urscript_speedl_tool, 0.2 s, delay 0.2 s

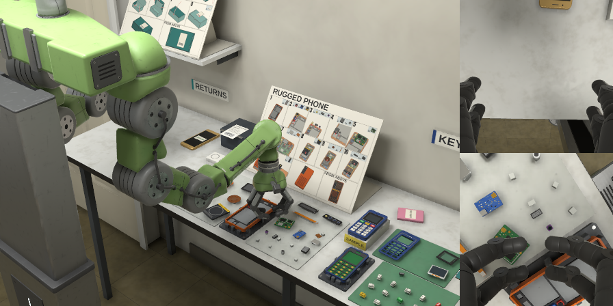R 87 1031 1397, 4 99 -14, -97 0 -24, 18, tips 18 -17 131, 18 17 131, -18 17 130, -18 -17 131. L -316 913 1818, 0 100 0, 75 0 -66, 126, tips 18 74 147, 18 -74 147, -18 -74 147, -18 74 147. Base. Camera 1077, -2 50 86, 100 3 0

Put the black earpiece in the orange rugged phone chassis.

speedl(in_tool([0.089, 0.022, 0.063, 0.32, -0.03, -0.81]), a=5) # right
rq_move(218) # right
set_thumb([0.000, 0.000, 0.000]) # right
set_index([0.000, 0.000, 0.000]) # right
set_middle([0.000, 0.000, 0.000]) # right
set_ring([0.000, 0.000, 0.000]) # right
speedl(in_tool([-0.002, 0.001, -0.001, 0.00, 0.00, 0.00]), a=5) # left
rq_move(0) # left
set_thumb([0.000, 0.000, 0.000]) # left
set_index([0.000, 0.000, 0.000]) # left
set_middle([0.000, 0.000, 0.000]) # left
set_ring([0.000, 0.000, 0.000]) # left
set_base([0.000, 0.000, 0.00])
